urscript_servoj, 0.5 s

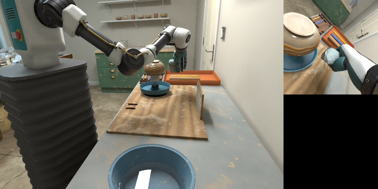R joints 30 37 83 54 -84 -35, 538 -424 154, 1 -5 -100, 84 54 -2, 0, tips 17 46 122, 22 59 125, 4 55 125, -13 51 122, -28 54 109. Torso joints 449. Base. Camera -405 -890 412, 73 58 -36, 60 -80 -5
servoj([0.5253, 0.6478, 1.4554, 0.9453, -1.4643, -0.6128])
rq_move(255)
set_thumb([0.017, 0.046, 0.122])
set_index([0.022, 0.059, 0.125])
set_middle([0.004, 0.055, 0.125])
set_ring([-0.013, 0.051, 0.122])
set_little([-0.028, 0.054, 0.109])
set_torso([0.449])
set_base([0.000, 0.000, 0.0000])

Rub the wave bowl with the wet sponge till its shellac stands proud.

servoj([0.2009, 0.8200, 1.4979, 1.0193, -1.1168, -0.3605])
set_thumb([0.018, 0.067, 0.111])
set_index([0.020, 0.041, 0.118])
set_middle([0.004, 0.048, 0.121])
set_base([0.000, 0.000, 0.0002])
